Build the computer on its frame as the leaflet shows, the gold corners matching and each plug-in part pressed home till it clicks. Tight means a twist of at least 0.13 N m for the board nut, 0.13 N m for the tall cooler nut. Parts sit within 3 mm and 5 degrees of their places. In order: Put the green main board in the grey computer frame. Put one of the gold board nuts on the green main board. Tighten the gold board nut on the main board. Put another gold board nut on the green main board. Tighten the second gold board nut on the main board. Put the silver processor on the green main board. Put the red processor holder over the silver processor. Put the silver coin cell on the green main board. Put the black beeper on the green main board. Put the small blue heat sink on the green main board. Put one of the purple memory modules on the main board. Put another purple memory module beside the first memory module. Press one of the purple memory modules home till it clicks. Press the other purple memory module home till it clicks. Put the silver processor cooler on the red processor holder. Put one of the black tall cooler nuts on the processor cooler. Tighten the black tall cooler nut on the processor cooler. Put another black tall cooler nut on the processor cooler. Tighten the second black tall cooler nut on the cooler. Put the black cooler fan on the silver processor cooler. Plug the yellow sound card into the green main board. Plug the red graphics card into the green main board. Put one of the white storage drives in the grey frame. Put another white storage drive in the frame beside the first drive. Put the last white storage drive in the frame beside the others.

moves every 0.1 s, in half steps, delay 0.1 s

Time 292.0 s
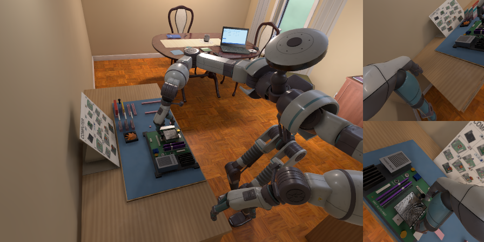C539 R495708489530593522426537445050t522509654i520605655m508554593e531638602 L564677341500600499600500500119t522514652i530370654m506370654e702611318

R479490504
R474490474500500500500
R483494440i500505500e462496448
R520500439i500506500
R553502464i500506500
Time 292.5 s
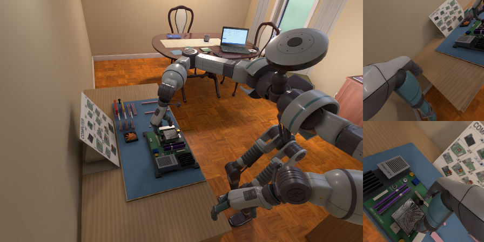C539 R492706480530593522426538444049t522510654i522604655m508554593e526637595 L565677341500600499600500500119t522514652i530370654m506370654e702611318

R549508502
R521510529
R496508531
R486504516
R482504512i497498500
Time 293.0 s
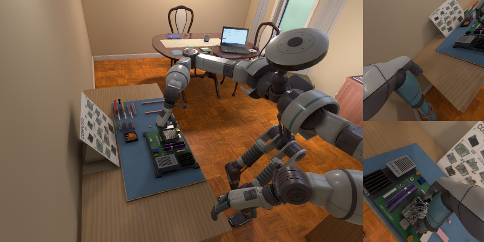C539 R498708483530593522426537443050t522510654i525607655m508554593e529638598 L565676341500600499600500500119t522514652i530370654m506370654e702611318

R482504516
R485504521
R490504525i496495499
R497502525i497491500
R501500523i498489500
